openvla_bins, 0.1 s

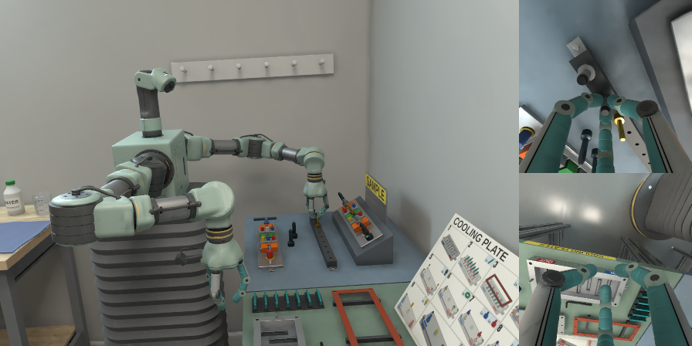R -79 291 970, 6 97 25, 29 -25 92, 30, tips 0 -22 147, 20 12 147, -20 12 147. L 228 175 1689, 6 97 24, 100 -6 1, 8, tips 0 12 147, 11 -6 146, -10 -6 147. Base. Camera 1502, -6 -97 -25

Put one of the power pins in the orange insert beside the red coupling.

128 128 128 128 128 128 53 128 128 128 128 128 128 128 128 128 128 121 126 128 128 128 0 128 128 128 128 128 128 128 128 128 128 128 128
